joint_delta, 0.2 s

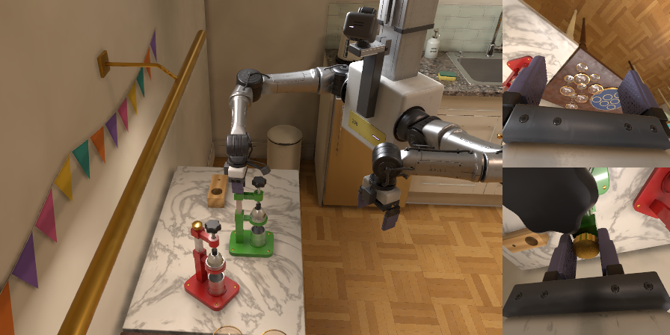R joints 93 19 -104 83 -85 78 -82, 575 -60 1064, 0 0 -100, 58 82 0, 31. L joints -14 108 23 122 109 -87 38, 376 410 1227, 0 0 -100, 0 100 0, 94. Torso joints 432. Base. Camera 1107 1126 2057, -36 -74 -57, -90 44 0

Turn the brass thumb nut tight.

R512499490502512494789470 L504502502498506495499500 T495 B500500500
